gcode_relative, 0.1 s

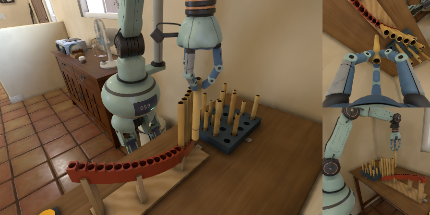R 507 -111 333, 0 1 -100, -29 96 1, 13, tips 0 -13 146, 12 8 146, -13 8 146. Base. Camera 780 -421 520, -69 50 -52, 62 79 -7

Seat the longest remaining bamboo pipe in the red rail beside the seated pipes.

G91 G1 X-7.6 Y-10.9 Z-3.4 A0.0 B-0.3 C-0.5 S0.0
